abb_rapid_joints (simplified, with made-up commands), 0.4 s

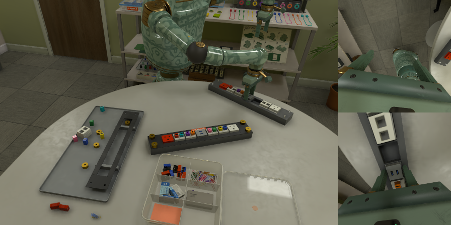R joints 84 15 -87 70 -136 101 30, 571 -79 46, 0 -1 -100, -10 -100 1, 44. L joints 105 65 -83 119 139 -121 97, 435 293 234, 0 0 -100, 0 -100 0, 110. Torso joints 256. Base. Camera 940 -1182 763, -50 62 -61, 78 63 1
T_ROB_R: MoveAbsJ [84.4,15.4,-86.8,70.5,-136.3,100.7,30.0], v10, fine, tool0;
T_ROB_R: g_MoveTo 43.9;
T_ROB_L: MoveAbsJ [105.3,64.6,-83.4,119.5,138.5,-121.4,97.2], v10, fine, tool0;
T_ROB_L: g_MoveTo 110.0;
Set_torso [255.7];
Set_base [0.0,0.0,0.0];

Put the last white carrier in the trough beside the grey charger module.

T_ROB_R: MoveAbsJ [86.9,18.2,-86.7,74.6,-135.3,103.3,29.9], v80, fine, tool0;
T_ROB_L: MoveAbsJ [105.4,64.6,-83.5,119.5,138.5,-121.4,97.3], v10, fine, tool0;
